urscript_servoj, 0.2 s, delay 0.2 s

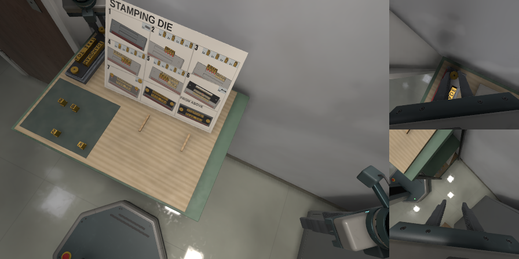R joints 99 74 -90 110 95 -97 -2, 511 -475 205, 0 1 -100, 61 -79 0, 50. L joints 94 36 -111 68 83 -68 72, 798 378 78, 24 18 -96, 60 -80 0, 24. Torso joints 729. Base. Camera 381 -155 717, 35 7 -94, 46 -88 10
servoj([1.7298, 1.2990, -1.5633, 1.9133, 1.6665, -1.6979, -0.0405]) # right
rq_move(155) # right
servoj([1.6482, 0.6336, -1.9306, 1.1915, 1.4530, -1.1947, 1.2559]) # left
rq_move(207) # left
set_torso([0.729])
set_base([0.000, 0.000, 0.0000])

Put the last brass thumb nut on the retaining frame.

servoj([1.7296, 1.2984, -1.5632, 1.9121, 1.6669, -1.6979, -0.0411]) # right
servoj([1.6447, 0.6307, -1.9307, 1.1914, 1.4510, -1.1920, 1.2594]) # left
rq_move(255) # left
